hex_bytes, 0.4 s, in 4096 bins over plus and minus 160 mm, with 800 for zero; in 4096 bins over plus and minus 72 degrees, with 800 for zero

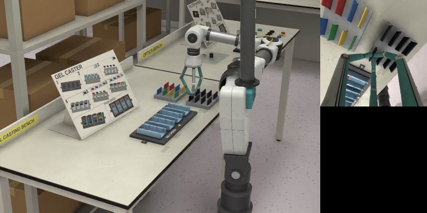R 168 1001 2397, 0 100 0, 89 0 -45, 7, tips 0 -11 198, 8 4 197, -8 4 197. Base. Camera 1953, 1 41 91, 100 -1 0

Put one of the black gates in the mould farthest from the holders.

7F97FC8338027FF808E3D8007D180C84482A81B7C3824815800800800
